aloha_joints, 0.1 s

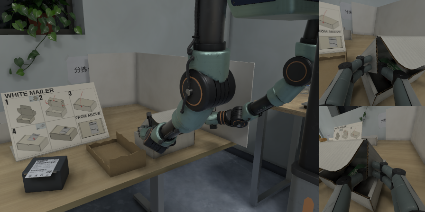R joints 0 -2 52 129 -36 -48, 535 -116 119, 87 46 -20, 45 -89 -8, 0, tips 0 -9 145, 12 7 146, -12 7 146. L joints -2 -4 55 132 -32 -52, 529 104 121, 89 -40 -20, -40 -91 7, 0, tips 0 10 145, 12 -6 146, -12 -6 146. Torso joints 905. Base. Camera -315 612 495, 80 -53 -27, -56 -83 -1
[-0.041, -0.074, 0.961, 2.308, -0.557, -0.916, 0.00, 0.000, 0.010, 0.145, 0.012, -0.006, 0.146, -0.012, -0.006, 0.146, 0.001, -0.026, 0.907, 2.249, -0.624, -0.840, 0.00, 0.000, -0.009, 0.145, 0.012, 0.007, 0.146, -0.012, 0.007, 0.146, 0.905, 0.000, 0.000, 0.000]

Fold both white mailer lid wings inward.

[-0.038, -0.071, 0.954, 2.303, -0.567, -0.913, 0.00, 0.000, -0.010, 0.134, 0.012, 0.005, 0.141, -0.012, 0.010, 0.139, 0.009, -0.027, 0.895, 2.251, -0.637, -0.845, 0.00, 0.000, 0.012, 0.134, 0.012, -0.005, 0.141, -0.012, -0.006, 0.140, 0.905, 0.000, 0.000, 0.000]
